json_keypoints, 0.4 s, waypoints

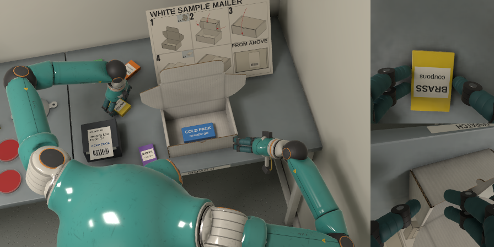R 426 -180 89, 30 73 -62, -62 64 45, 28, tips 0 -23 145, 12 22 146, -12 22 146. L 478 290 21, 7 16 -98, 95 -32 1, 50, tips 0 34 145, 12 -33 147, -12 -33 147. Base. Camera -427 -372 1659, 47 21 -86, 33 -94 -6
{"right": {"points": [389.8, -267.0, 163.1, 441.2, -195.2, 78.4, 411.2, -164.5, 99.9], "thumb": [0.0, -23.1, 145.3], "index": [11.5, 22.0, 146.2], "middle": [-11.5, 22.0, 146.1]}, "left": {"points": [469.3, 271.0, 139.0, 510.8, 278.7, 21.3, 444.4, 301.2, 20.3], "thumb": [0.0, 33.9, 145.4], "index": [11.5, -33.2, 146.7], "middle": [-11.5, -33.5, 146.6]}, "base": [0.0, 0.0, 0.000]}

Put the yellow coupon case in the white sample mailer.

{"right": {"points": [389.9, -267.0, 163.0, 441.3, -195.2, 78.2, 411.1, -164.3, 99.9], "thumb": [0.0, -23.2, 145.3], "index": [11.5, 22.4, 146.3], "middle": [-11.5, 22.4, 146.2]}, "left": {"points": [468.8, 272.3, 137.4, 500.8, 283.3, 19.6, 453.4, 299.3, 18.8], "thumb": [0.0, 17.5, 142.2], "index": [11.5, -19.9, 144.5], "middle": [-11.5, -20.2, 144.3]}, "base": [-0.1, 0.0, 0.000]}
